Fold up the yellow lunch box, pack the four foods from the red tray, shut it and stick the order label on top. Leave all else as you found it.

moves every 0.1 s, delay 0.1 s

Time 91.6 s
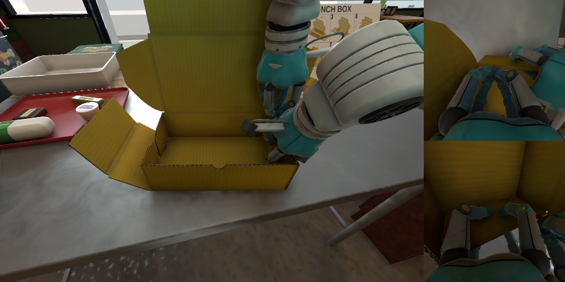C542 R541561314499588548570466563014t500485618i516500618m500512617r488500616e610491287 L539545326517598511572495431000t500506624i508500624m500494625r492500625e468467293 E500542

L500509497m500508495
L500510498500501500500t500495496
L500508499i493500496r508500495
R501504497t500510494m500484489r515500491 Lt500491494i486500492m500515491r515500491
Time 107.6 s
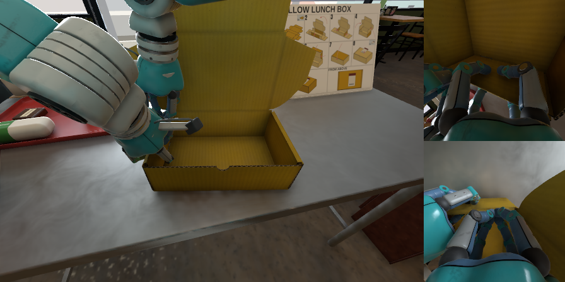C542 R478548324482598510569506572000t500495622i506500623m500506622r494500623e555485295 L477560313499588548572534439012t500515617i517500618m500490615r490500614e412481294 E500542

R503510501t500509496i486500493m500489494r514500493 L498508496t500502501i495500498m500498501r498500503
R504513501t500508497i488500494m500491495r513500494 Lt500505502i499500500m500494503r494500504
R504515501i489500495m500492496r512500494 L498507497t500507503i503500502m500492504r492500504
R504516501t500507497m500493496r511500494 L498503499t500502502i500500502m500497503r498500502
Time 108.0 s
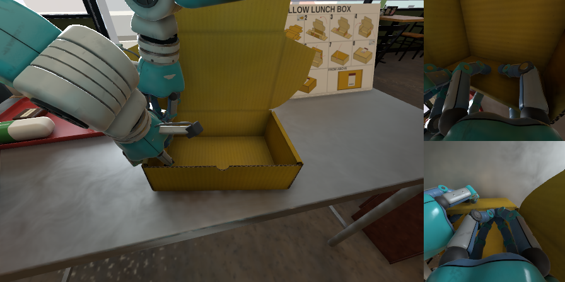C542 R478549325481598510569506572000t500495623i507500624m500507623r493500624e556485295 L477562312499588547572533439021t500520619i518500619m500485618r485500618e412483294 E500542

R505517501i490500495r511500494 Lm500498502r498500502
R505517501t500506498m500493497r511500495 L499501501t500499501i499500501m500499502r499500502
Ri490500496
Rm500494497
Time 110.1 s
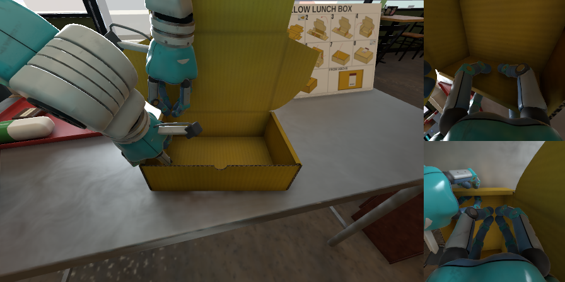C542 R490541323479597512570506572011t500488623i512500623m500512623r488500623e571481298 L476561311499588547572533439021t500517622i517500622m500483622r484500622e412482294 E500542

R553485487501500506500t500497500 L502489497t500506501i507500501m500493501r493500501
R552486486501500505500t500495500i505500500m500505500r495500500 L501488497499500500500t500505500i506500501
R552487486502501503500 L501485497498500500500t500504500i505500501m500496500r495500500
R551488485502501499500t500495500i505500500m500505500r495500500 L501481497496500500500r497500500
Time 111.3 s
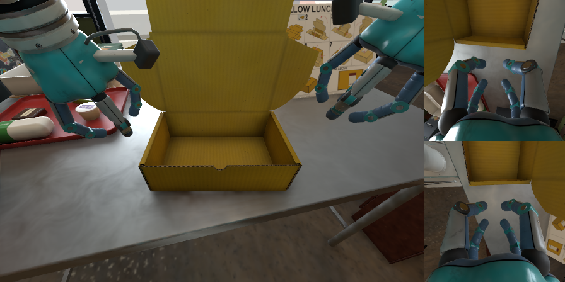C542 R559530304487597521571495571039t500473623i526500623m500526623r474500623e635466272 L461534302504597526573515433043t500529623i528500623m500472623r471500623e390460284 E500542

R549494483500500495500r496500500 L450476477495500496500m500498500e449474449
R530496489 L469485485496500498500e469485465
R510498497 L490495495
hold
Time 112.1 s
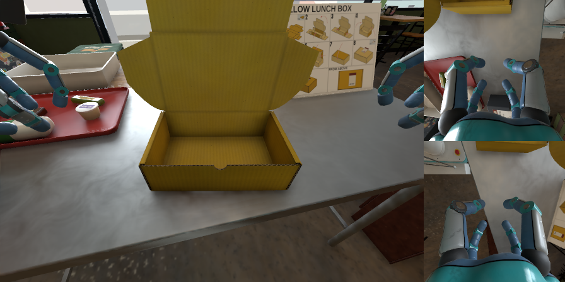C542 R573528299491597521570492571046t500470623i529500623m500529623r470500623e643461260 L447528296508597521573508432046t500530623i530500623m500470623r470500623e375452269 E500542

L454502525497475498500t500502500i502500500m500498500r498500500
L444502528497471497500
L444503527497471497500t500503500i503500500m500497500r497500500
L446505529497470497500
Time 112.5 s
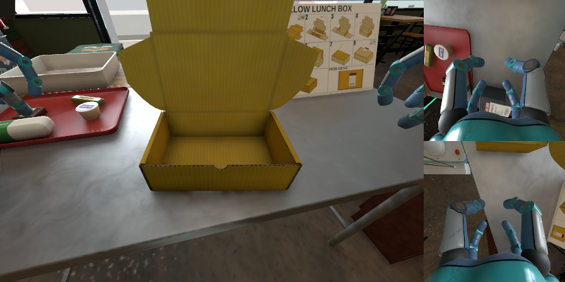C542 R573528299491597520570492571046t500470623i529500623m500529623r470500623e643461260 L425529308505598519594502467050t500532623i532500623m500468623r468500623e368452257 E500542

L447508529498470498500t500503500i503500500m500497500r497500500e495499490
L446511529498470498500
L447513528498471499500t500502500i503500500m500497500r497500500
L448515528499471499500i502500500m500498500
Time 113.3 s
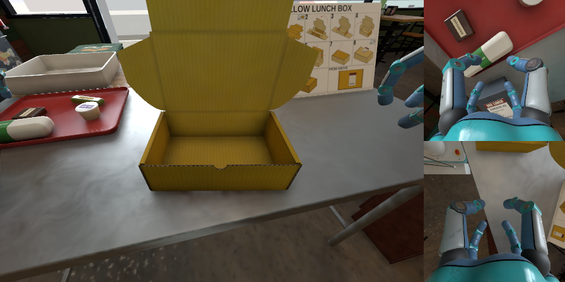C542 R573528299491597520570492571046t500470623i529500623m500529623r470500623e643461260 L379541333496599513584496553060t500537623i537500623m500463623r463500623e368459260 E500542

L451513527501472500500
L470507516500483500500
L490502505
L499498500501499501500
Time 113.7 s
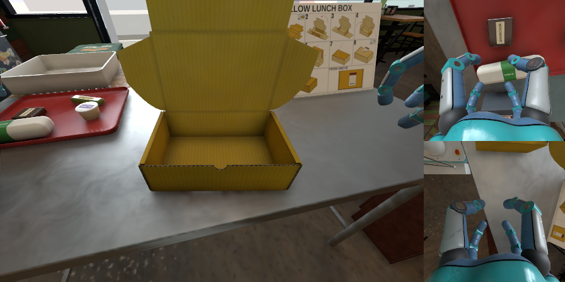C542 R573528299491597520570492571046t500470623i529500623m500529623r470500623e643461260 L366546341494599511568496574063t500538623i538500623m500462623r462500623e372466267 E500542

hold
hold
B501500499
B504500489
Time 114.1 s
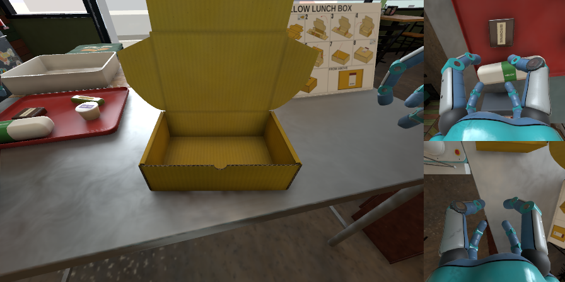C542 R573528299491597520570492571046t500470623i529500623m500529623r470500623e643461260 L366545341493599512567496574063t500538623i538500623m500462623r462500623e372465267 E500542

B511500472
L502499501500501500500 B517499455
R502500501 B520498445
B521497443
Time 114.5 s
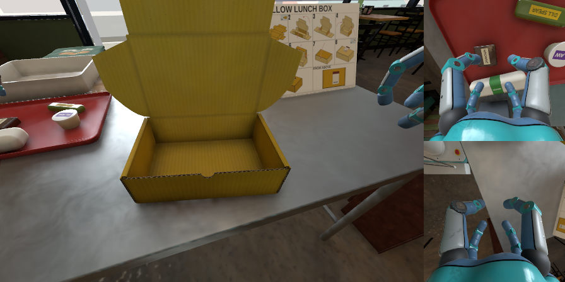C542 R573528299491597520570492571046t500470623i529500623m500529623r470500623e643461260 L366545341493599512568496574063t500538623i538500623m500462623r462500623e372465267 E500542

L500499500 B519495457
L499499499 B513494480
R499499499 B506492499
R498498498 L497497495
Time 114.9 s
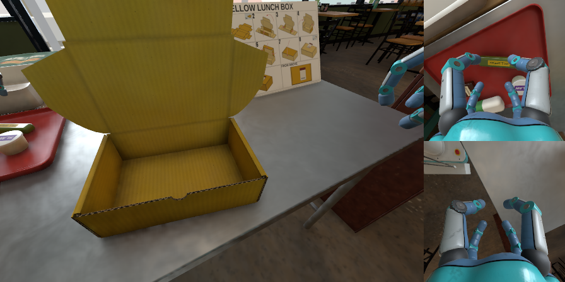C542 R573528299491597520570492571046t500470623i529500623m500529623r470500623e643461259 L366546341493599512568496574063t500538623i538500623m500462623r462500623e372465267 E500542

hold
hold
hold
hold
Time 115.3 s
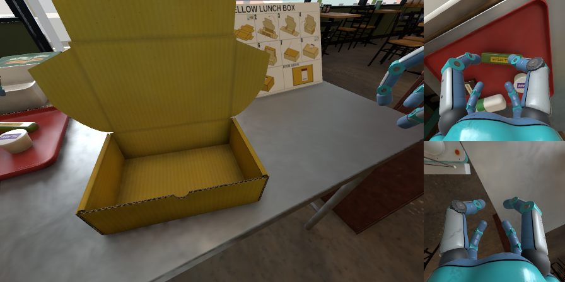C542 R573528299491597520570492571046t500470623i529500623m500529623r470500623e642461260 L365545341493599512568496574063t500538623i538500623m500462623r462500623e372465266 E500542

R500498498
hold
hold
B500500500
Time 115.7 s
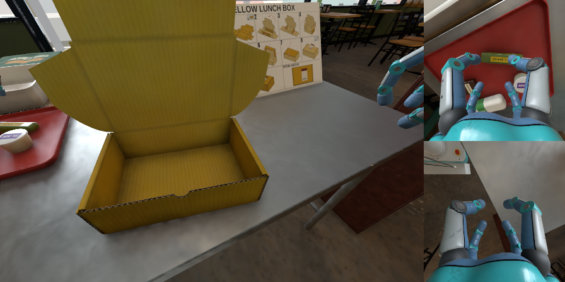C542 R573528299491597520570492571046t500470623i529500623m500529623r470500623e643461260 L365545341493599512568496574063t500538623i538500623m500462623r462500623e372465267 E500542

E510497
E535492
E567484
E595478
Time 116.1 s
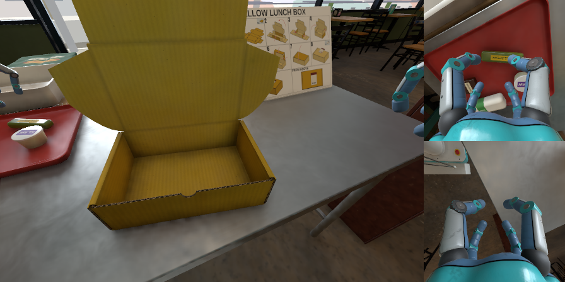C540 R581529290494597521578492562046t500470623i529500623m500529623r470500623e645461243 L380546357494599513576496565063t500538623i538500623m500462623r462500623e377466282 E507540

E606475
E597477
E570483
hold
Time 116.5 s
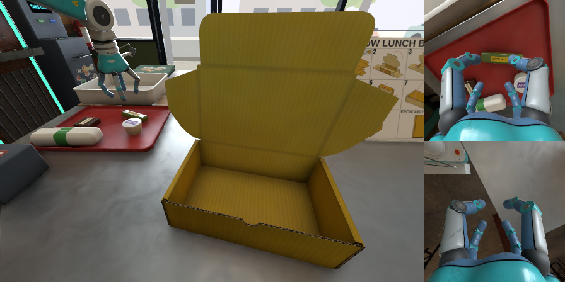C535 R599531254503597522596492525046t500470623i529500623m500529623r470500623e639463184 L442548395500599514596496529063t500538623i538500623m500462623r462500623e410468328 E531535

hold
hold
hold
hold
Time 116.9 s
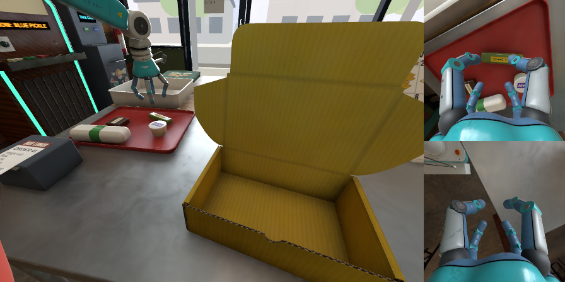C534 R600531248504597522598492520046t500470623i529500623m500529623r470500623e636464177 L451548399501599514597496523063t500538623i538500623m500462623r462500623e415468333 E534534

hold
L501502499
L506517498500502500500
L511532497500503500500
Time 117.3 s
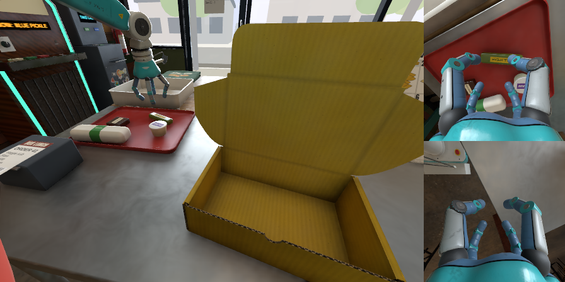C534 R600531248504597522598492519046t500470623i529500623m500529623r470500623e636464177 L453552398501599514597496522063t500538623i538500623m500462623r462500623e417470334 E534534

L508536497
L502533498
L499527499
L499520499
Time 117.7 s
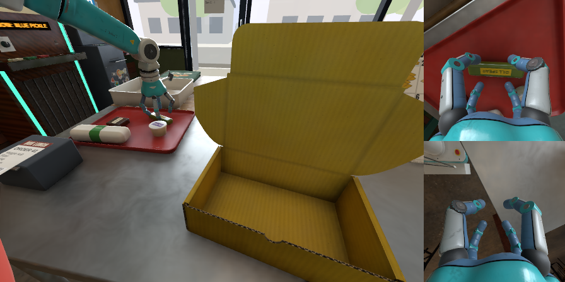C534 R600531248504597522598492519046t500470623i529500623m500529623r470500623e636464177 L455566398501599514598496521063t500538623i538500623m500462623r462500623e421479335 E534534

L500511499
hold
hold
L500500500t500496500i496500500m500504500r504500500
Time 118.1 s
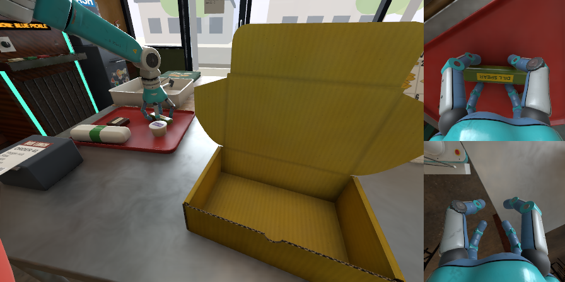C534 R600531248504597522598492519046t500470623i529500623m500529623r470500623e636464177 L455569398501599514598496521063t500538623i538500623m500462623r462500623e422481335 E534534

Lt500495500i495500500m500505500
Lt500495500i495500500
Lt500495500i495500500m500505500r504500500
Lt500495500i495500500m500505500r504500501
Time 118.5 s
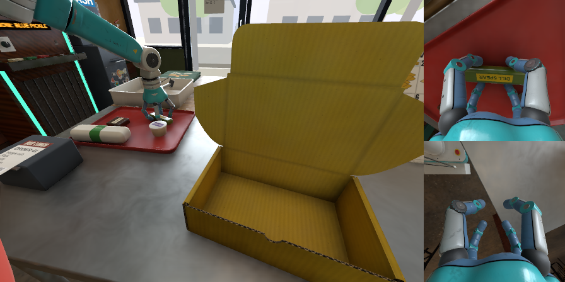C534 R600531248504597522598492519046t500470623i529500623m500529623r470500623e636464177 L455569398501599514598496521053t500533623i534500623m500466623r465500623e423481335 E534534

Lt500495500i495500500m500505500
Lt500495500i495500500m500505500r504500500
Lt500495500i495500500m500505500r505500500
Lt500495500i499500500m500501500r505500500
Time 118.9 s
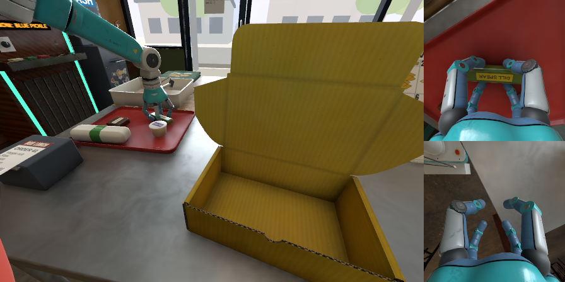C534 R600531248504597522598492519046t500470623i529500623m500529623r470500623e636464177 L455569398501599514598496521044t500528623i529500623m500470623r469500623e423481335 E534534

Lt500498499i496500499m500503499r503500499
Lt500495498i491500497m500509497r508500498
Lt500492496i486500495m500515495r513500496
Lt500491497i486500495r513500496
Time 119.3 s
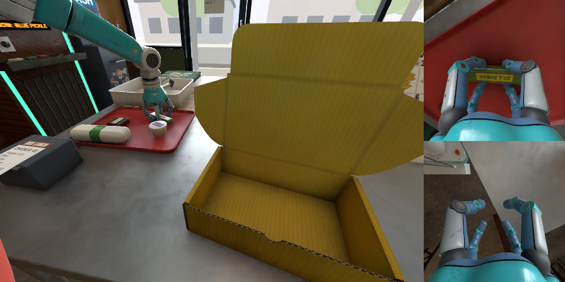C534 R600531248504597522598492519046t500470623i529500623m500529623r470500623e636464177 L455569398501599514598496521041t500526623i527500623m500472623r470500623e423481335 E534534

hold
Lt500492497
hold
hold
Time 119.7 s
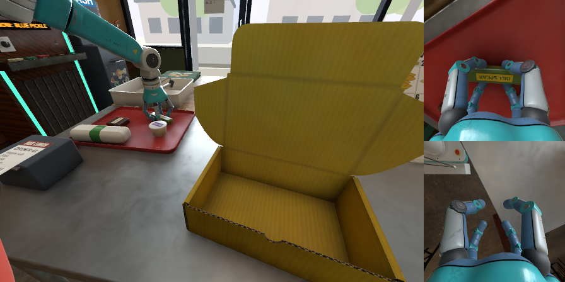C534 R600531248504597522598492519046t500470623i529500623m500529623r470500623e636464177 L455570398501599514598496521040t500526623i527500623m500472623r471500623e423481335 E534534

L500484500
L500470499
L501464496500502500500
L502466491500504500500
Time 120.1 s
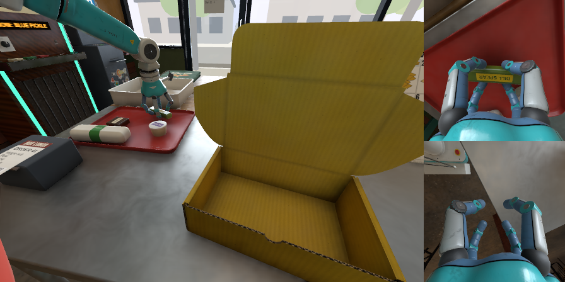C534 R600531248504597522598492519046t500470623i529500623m500529623r470500623e636464177 L455560397501599514598496520040t500526623i527500623m500472623r471500623e419475334 E534534

L505471482499508499500
L509477471498513499500
L514482458498519499500
L517486448498523498500
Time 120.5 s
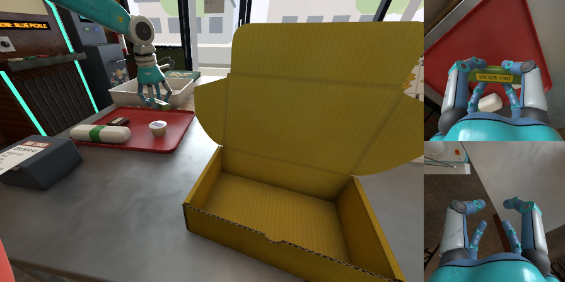C534 R600531248504597522598492519046t500470623i529500623m500529623r470500623e636464176 L459550385505599512600495500040t500526623i527500623m500472623r471500623e410466331 E534534

L518489442498526498500
L519491440499527497500e484485490
L521491438499528497500
L520491438499528497500
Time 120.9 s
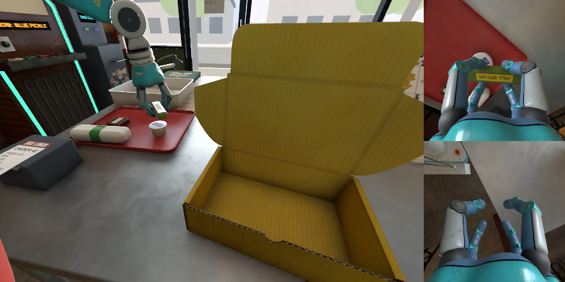C534 R600531248504597522598492519046t500470623i529500623m500529623r470500623e636464177 L469546356513599506590491456040t500526623i527500623m500472623r471500623e403460327 E534534

L521492438500528496500
L522493439500528496500
L524493440501528496500
L528494441501527495500
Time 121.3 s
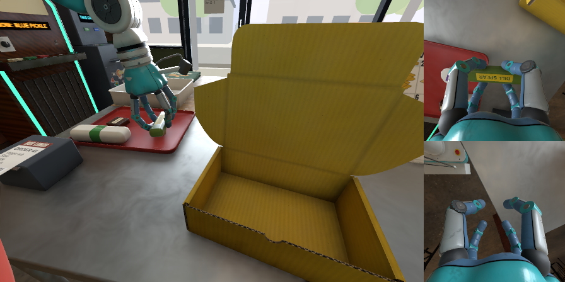C534 R600531248504597522598492519046t500470623i529500623m500529623r470500623e636464177 L478543332519598502567488427040t500526623i527500623m500472623r471500623e402459326 E534534

L532496446501524495500e522508513
L537497452501520496500e535511518
L544497462501513497500e545514521
L551498470501507498500e557518521
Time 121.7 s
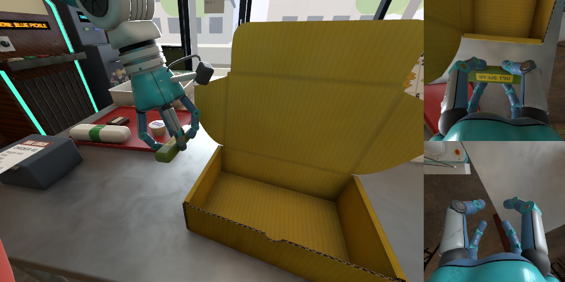C534 R600531248504597522598492519046t500470623i529500623m500529623r470500623e636464176 L494542311525597497542487410040t500526623i527500623m500472623r471500623e416464333 E534534

L555500476500503499500e564517516
L557500479e566514510
L557499480
L558499480
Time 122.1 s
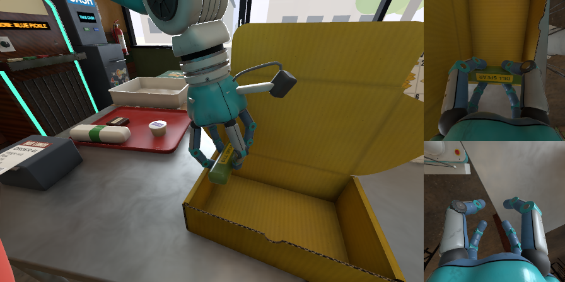C534 R600531248504597522598492519046t500470623i529500623m500529623r470500623e636464176 L519543302525597497539487409040t500526623i527500623m500472623r471500623e444471338 E534534

L557499480
L557500480
L551504482i488499496r512499496
L543508485
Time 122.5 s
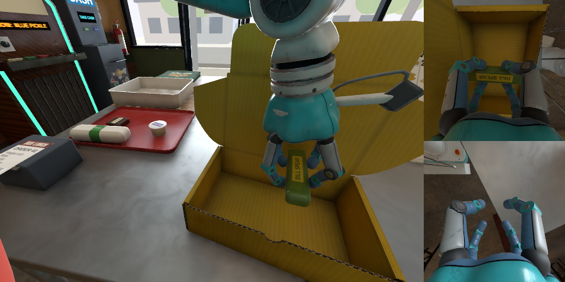C534 R600531248504597522598492519046t500470623i529500623m500529623r470500623e636464177 L545544293525597497539487409040t500526623i527500623m500472623r471500623e469475333 E534534

L532516489i488499496r512499496
L522523492i488499496r512499496
L510530495i488499496r512499496
L503534498i488499496r512499496
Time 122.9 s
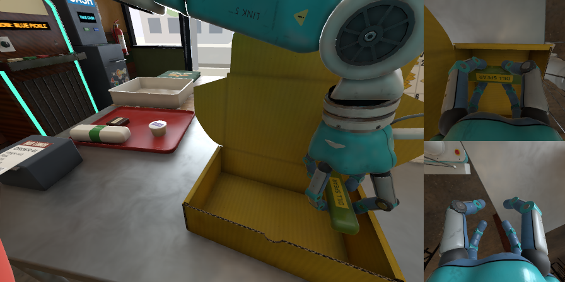C534 R600531248504597522598492519046t500470623i529500623m500529623r470500623e636464177 L554554290525597497539487409040t500526623i527500623m500472623r471500623e479483327 E534534

L499532499i488499496r512499496e503518494
L499527499i488499496r512499496
L499521500i488498496r512498496
L499515500t500494498i491499497m500510497r509499497
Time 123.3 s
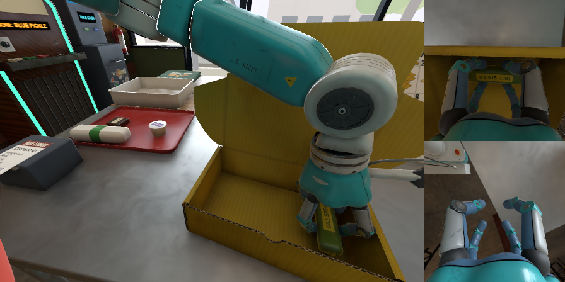C534 R600531248504597522598492519046t500470623i529500623m500529623r470500623e636464177 L554568290525597497539487409040t500526623i527500623m500472623r471500623e480490325 E534534

L500507499t500498499i497500499m500504499r503500499
Lt500501500i501500500m500499500r499500500
L499499499t500502500i502500500m500498500r498500500
Lt500503500i503500500m500497500r497500500
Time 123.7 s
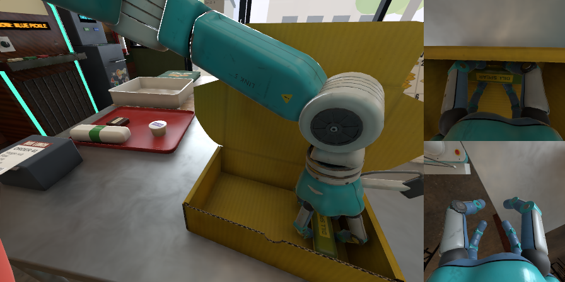C534 R600531248504597522598492519046t500470623i529500623m500529623r470500623e636464177 L554569290526597497539487409044t500528623i529500623m500470623r469500623e480491325 E534534

Lt500504500i504500500m500496500r496500500
Lt500506500i505500500m500495500r494500500
Lm500497500r494500500
Lr494500501
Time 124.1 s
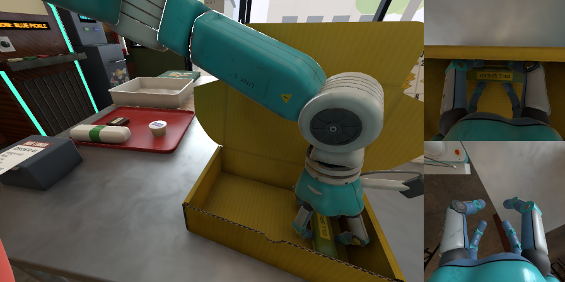C534 R600531248504597522598492519046t500470623i529500623m500529623r470500623e636464177 L554569290526597497539487409054t500533623i533500623m500466623r466500622e480491325 E534534

Lr494500501
hold
hold
L499482500r495500501
L499465500r494500501
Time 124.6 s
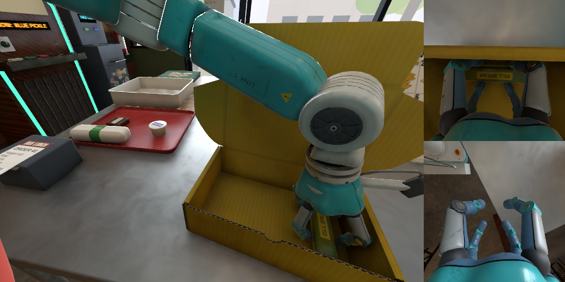C534 R600531248504597522598492519046t500470623i529500623m500529623r470500623e636464176 L554564290525597497539487409055t500534623i534500623m500466623r461500623e480490325 E534534

L499459501r502500500
L495463501t500501500i501500500m500499500r504500500
L486468504
L476474508t500504500i504500500m500496500r500500499
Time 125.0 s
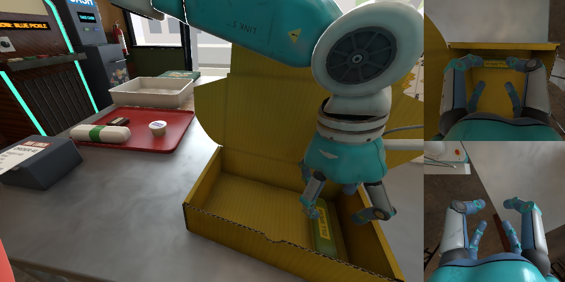C534 R600531248504597522598492519046t500470623i529500623m500529623r470500623e636464177 L549549291526597497539487409056t500535623i535500623m500465623r463500623e477480329 E534534

L465482511r499500500
L456488514t500504500i504500500m500495500r497500500
L449493516t500504500i504500500m500496500r496500500
L446496517500500500500t500504500i504500500m500496500r496500500e446488512
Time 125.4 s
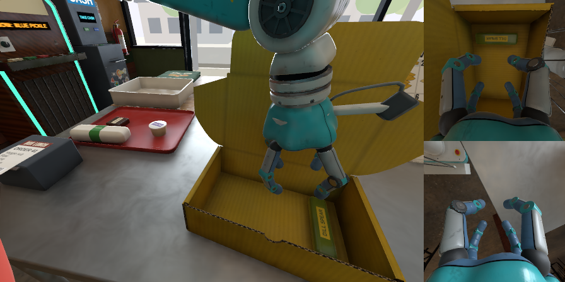C534 R600531248504597522598492519046t500470623i529500623m500529623r470500623e636464176 L533545297526597497539487409064t500539623i539500623m500461623r461500623e459475336 E534534

L444497518t500505500i505500500m500495500r495500500
L444497518
L444497518t500505500i506500500m500495500r495500500
L446496518500500501500m500496500
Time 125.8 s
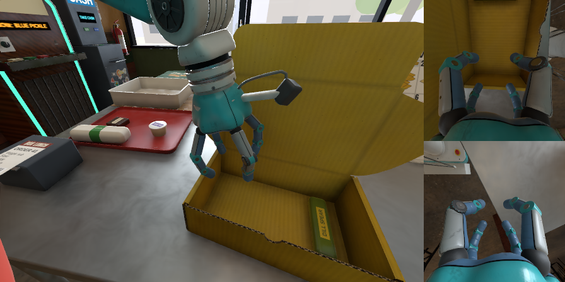C534 R600531248504597522598492519046t500470623i529500623m500529623r470500623e636464176 L508544305526596497539486409074t500544623i543500623m500457623r457500623e432470337 E534534

L446497520t500505500i506500500m500494500r494500500
L447499522500499502500i504500500m500496500r496500500e444481481
L448500525500497503500t500505500i506500500m500494500r494500500e450478478
L450500528500497504500i503500500m500496500r497500500
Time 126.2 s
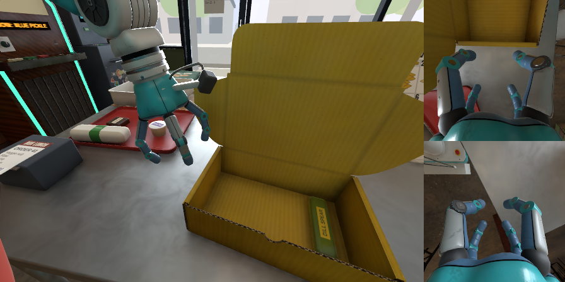C534 R600531248504597522598492519046t500470623i529500623m500529623r470500623e636464176 L485544315524597497541487410084t500549623i549500623m500451623r451500623e407461329 E534534

L452501530500497505500t500506500i506500500m500494500r494500500
L452502532499496505500t500503500i503500500m500497500r497500500
L453502533499495505500t500506500i506500500m500494500r494500500
L453502533500495505500t500503500i503500500m500497500r497500500
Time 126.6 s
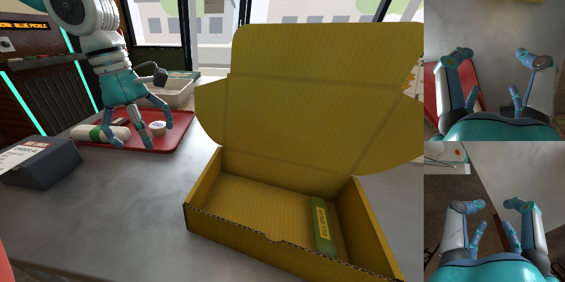C534 R600531248504597522598492519046t500470623i529500623m500529623r470500623e636464177 L462545331517599498548490413096t500555623i555500623m500445623r446500623e393456319 E534534

L452503533500496506500t500506500i506500500m500494500r493500500
L453502533500496506500t500502500i502500500m500498500r497500500
L453502534500495505500t500506500i507500500m500493500r493500500
L453502534501495505500t500502500i503500500m500497500r498500500
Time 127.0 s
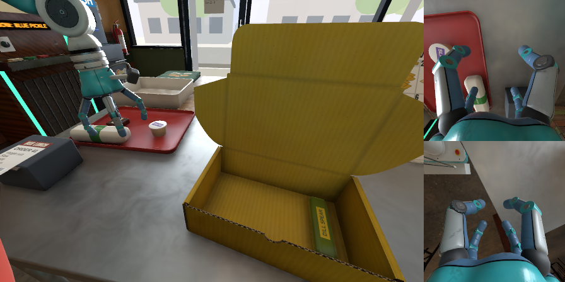C534 R600531248504597522598492519046t500470623i529500623m500529623r470500623e636464177 L443547344510599498554493416104t500559623i558500623m500442623r441500623e387453312 E534534

L453503533501495506500t500507500i507500500m500493500r493500500
L453503533500495506500t500502500i502500500m500498500r498500500
L453502533500495505500t500507500i507500500m500493500r493500500
L456501532501496505500t500504500
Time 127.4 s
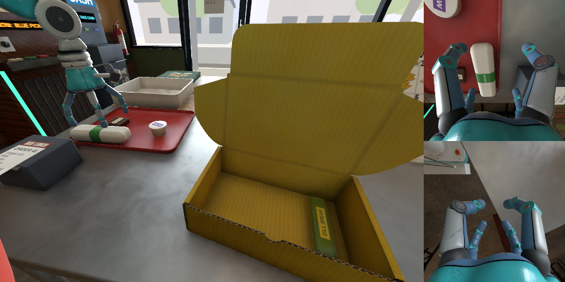C534 R600531248504597522598492519046t500470623i529500623m500529623r470500623e636464177 L423548359503600499561498421115t500564623i564500623m500436624r436500624e385453311 E534534

L472501519
L491500506
hold
hold
